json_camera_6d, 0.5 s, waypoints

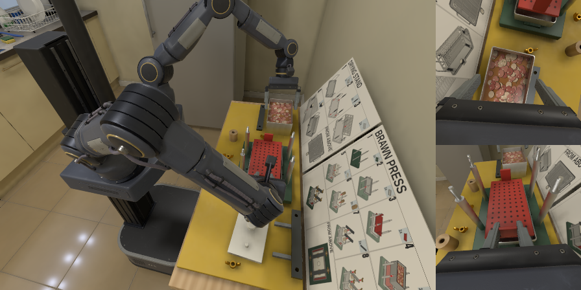R 146 100 707, 21 -16 96, 97 12 -19, 32. L 266 -163 947, 0 94 34, -99 -3 10, 110. Base. Camera 665, -5 -71 -70
{"right": {"position": [0.146, 0.100, 0.707], "rotation": [0.088, -0.979, -0.185, 0.973, 0.124, -0.193], "gripper": 0.032}, "left": {"position": [0.266, -0.163, 0.947], "rotation": [-0.108, 0.336, -0.936, -0.994, -0.035, 0.103], "gripper": 0.110}, "base": [0.000, 0.000, 0.000]}

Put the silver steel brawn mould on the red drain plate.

{"right": {"position": [0.146, 0.100, 0.707], "rotation": [0.087, -0.978, -0.189, 0.973, 0.124, -0.193], "gripper": 0.000}, "left": {"position": [0.271, -0.177, 0.960], "rotation": [-0.225, 0.324, -0.919, -0.973, -0.127, 0.193], "gripper": 0.110}, "base": [0.000, 0.000, 0.000]}
